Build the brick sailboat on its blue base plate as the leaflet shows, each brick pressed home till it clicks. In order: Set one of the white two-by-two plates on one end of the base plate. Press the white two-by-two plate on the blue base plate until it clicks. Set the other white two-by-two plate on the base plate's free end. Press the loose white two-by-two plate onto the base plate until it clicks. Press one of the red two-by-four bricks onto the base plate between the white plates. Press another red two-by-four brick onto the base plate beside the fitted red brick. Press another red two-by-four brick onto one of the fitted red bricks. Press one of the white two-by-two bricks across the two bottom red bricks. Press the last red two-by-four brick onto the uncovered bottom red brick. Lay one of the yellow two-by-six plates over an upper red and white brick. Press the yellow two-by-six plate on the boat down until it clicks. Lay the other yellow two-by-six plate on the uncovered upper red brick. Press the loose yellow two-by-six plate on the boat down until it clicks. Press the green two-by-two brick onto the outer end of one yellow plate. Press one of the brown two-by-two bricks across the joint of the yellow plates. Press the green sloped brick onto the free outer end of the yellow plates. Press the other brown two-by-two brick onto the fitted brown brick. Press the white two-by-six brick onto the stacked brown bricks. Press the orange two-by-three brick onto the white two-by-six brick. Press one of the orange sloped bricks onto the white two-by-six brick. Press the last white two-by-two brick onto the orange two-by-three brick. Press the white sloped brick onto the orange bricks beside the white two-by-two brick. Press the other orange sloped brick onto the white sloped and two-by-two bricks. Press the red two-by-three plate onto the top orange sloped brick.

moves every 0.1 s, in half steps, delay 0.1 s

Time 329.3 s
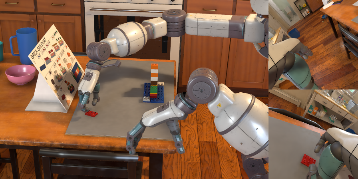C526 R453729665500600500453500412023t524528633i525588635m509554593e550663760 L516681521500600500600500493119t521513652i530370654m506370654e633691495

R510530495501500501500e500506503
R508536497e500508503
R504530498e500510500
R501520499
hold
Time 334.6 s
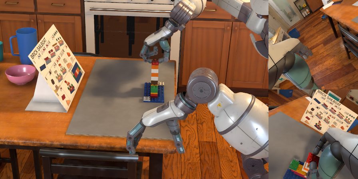C526 R525693706503600493400503509014t524534634i526580635m509556579e598634814 L517681522499600500600500493119t521513652i530370654m506370654e632691495

hold
hold
R499502499
R498502496500498500500
hold
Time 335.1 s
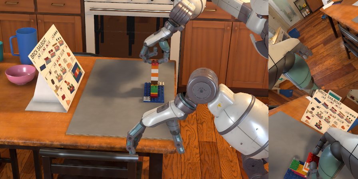C526 R524694706503600493400504509014t524534634i526580635m509556579e598634813 L516681522500600500600500493119t521513652i530370654m506370654e632691495

hold
hold
R500506503t501512495i502490496m500499501
R500510503t501516493i502486494m500499500
R500512503
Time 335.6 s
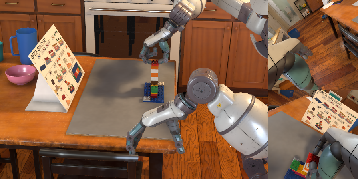C526 R524694706503600493400504508013t524534634i526580635m509556579e598634813 L516681521500600500600500493119t521513652i530370654m506370654e632691495

R500512503t501517492i503485493
hold
hold
R499508501t500509497i501492497
R499504501t499500500i499500500
R500502500t499499500
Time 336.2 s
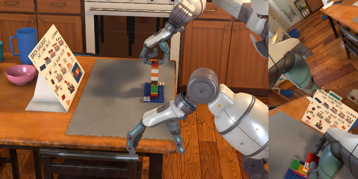C526 R524695706503600493400504508013t525534634i527580635m509555579e598635814 L517681521499600500600501493119t521513652i530370654m506370654e633691495

R499502499i499501500
R499500499t500498500i500502500
R500496500t500498500
R500484500t500494500i499506500m500500501e504488501
R501468501t500492501i499509500m500499506e507482501
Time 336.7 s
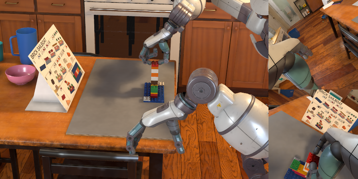C526 R524695706503600493400504508016t524532634i526581635m509555579e597635813 L516681522500600500600500493119t521513652i530370654m506370654e632691495

R509446514501500501500t499491503i498511501m500498509e522478509
R523436531t498492506i498510506m500498509e541482518
R543446554504500501500t498496503m500500508e567494536
R556468575507500501500t500498503e583522548
R563482583509500502500m500501503e589540548
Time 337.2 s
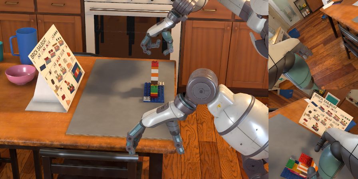C526 R529683712502600494400503508033t522521639i523595640m509553589e606631817 L516681521500600500600500493119t521513652i530370654m506370654e632692495

R558486579509500502500
R544490559t499500500
R529494537t500500499m500500501
R512498516
R503500505503500500500
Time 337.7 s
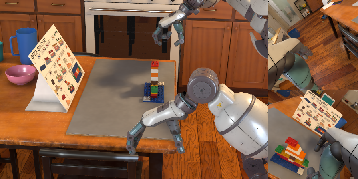C526 R541679729500600499400500508034t523520639i523596641m509554592e626639827 L517681522499600500600501493119t521513652i530370654m506370654e632692495

hold
hold
hold
hold
hold
